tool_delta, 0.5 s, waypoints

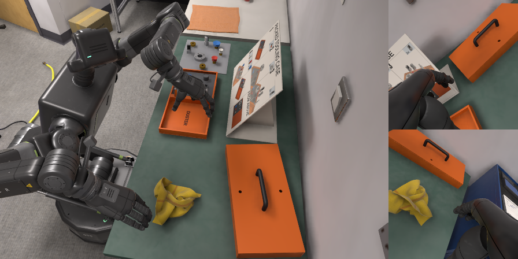R -175 713 321, 0 100 0, 99 0 -16, 96, tips 15 -12 123, 21 106 124, 4 106 125, -13 107 122, -28 104 102. L -4 684 657, 0 100 0, -99 0 16, 96, tips 15 12 123, 24 -105 124, 6 -106 125, -10 -39 71, -22 -39 63. Base. Camera 862, 0 77 64, 100 0 0

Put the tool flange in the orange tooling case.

R500500500500500500500 L444506503500500516477t500483501i500513501m500517500r500500496l500500496 B500500500
